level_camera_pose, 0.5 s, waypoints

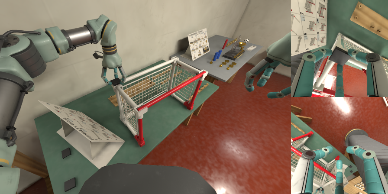R 349 232 278, 0 100 0, -57 0 -82, 41, tips 0 -29 147, 25 15 147, -25 14 146. L -154 371 504, -1 100 -2, -10 2 99, 47, tips 0 33 146, 27 -15 147, -28 -15 146. Base. Head 3 44. Camera 715, 0 70 72, 100 0 0
R587558319500600500443500418041t500500500i500500500m500500500 L461593376499600498490502599047t500500500i500500500m500500500 B500500500 E500500

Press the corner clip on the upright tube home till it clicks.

R587558319501600500443500418041t500499500 L461593376499600498490502599054t500501500i504498500m498498500 E498500
